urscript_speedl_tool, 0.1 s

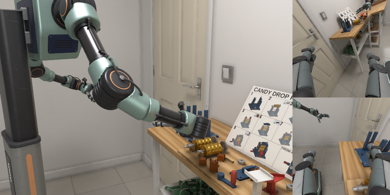R 104 342 1010, -27 21 94, 95 -10 29, 126, tips 0 -75 146, 12 74 147, -12 74 147. L -302 343 1577, 88 22 -42, -47 44 -76, 126, tips 0 75 145, 12 -74 147, -12 -74 147. Base. Camera 1339, 0 23 97, 100 2 0

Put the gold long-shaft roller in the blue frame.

speedl(in_tool([0.001, 0.003, 0.007, 0.00, 0.00, 0.00]), a=5) # right
rq_move(0) # right
set_thumb([0.000, 0.000, 0.000]) # right
set_index([0.000, 0.000, 0.000]) # right
set_middle([0.000, 0.000, 0.000]) # right
speedl(in_tool([-0.007, -0.004, -0.002, 0.00, 0.00, 0.00]), a=5) # left
rq_move(0) # left
set_thumb([0.000, 0.000, 0.000]) # left
set_index([0.000, 0.000, 0.000]) # left
set_middle([0.000, 0.000, 0.000]) # left
set_base([0.043, 0.094, 0.00])
